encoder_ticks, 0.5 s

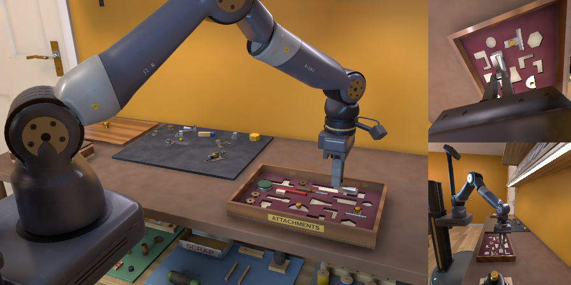R joints 42 65 57 0 59 -131, 497 -395 62, 0 0 -100, -100 2 0, 11. Torso joints 528. Base. Camera -373 -537 515, 82 43 -38, 44 -89 -6
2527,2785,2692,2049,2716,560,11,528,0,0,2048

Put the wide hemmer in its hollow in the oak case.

2528,2817,2689,2048,2687,559,7,528,0,0,2048
